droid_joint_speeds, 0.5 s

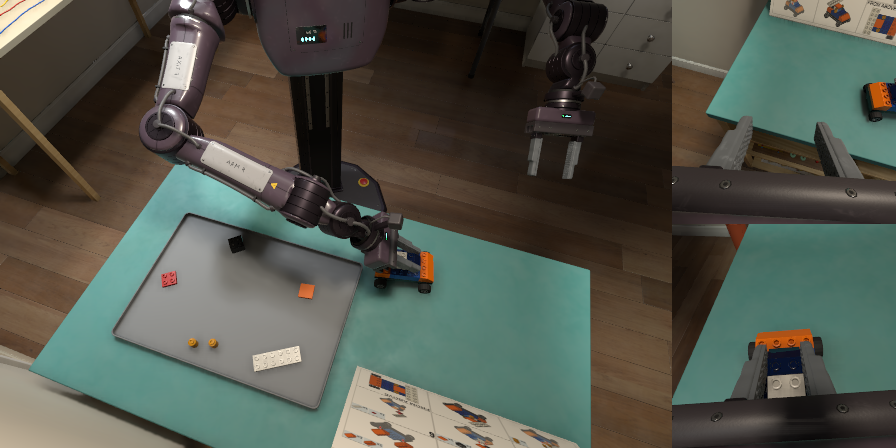R joints 64 25 -80 81 -36 -1 -119, 572 103 73, 25 74 -62, 95 -32 1, 31. L joints 105 107 -105 122 -41 0 -95, 492 394 201, 73 -24 -64, -31 -95 1, 60. Torso joints 680. Base. Camera 883 -130 807, -50 10 -86, 20 98 0

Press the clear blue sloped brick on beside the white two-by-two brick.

[0.02, 0.03, 0.04, 0.06, -0.02, 0.00, 0.04, 0.59, 0.00, 0.01, 0.01, 0.01, 0.00, 0.00, 0.00, 0.46, 0.000, 0.000, 0.000, 0.000]
